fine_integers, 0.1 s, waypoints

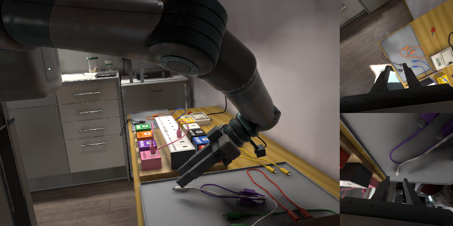R 460 -239 49, -74 20 -64, -25 -97 0, 47. L 397 491 213, -1 0 -100, 94 -35 -1, 46. Base. Camera 334 -862 400, 16 95 -26, 98 -18 -6
46031,-23875,4894,-27284,3492,12698,4657,39734,49110,21278,-25802,-17844,50,4550,0,0,0

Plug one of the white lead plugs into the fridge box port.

46012,-23894,2407,-27260,3420,12916,2157,39739,49056,21321,-25848,-17883,-24,4550,10,18,4
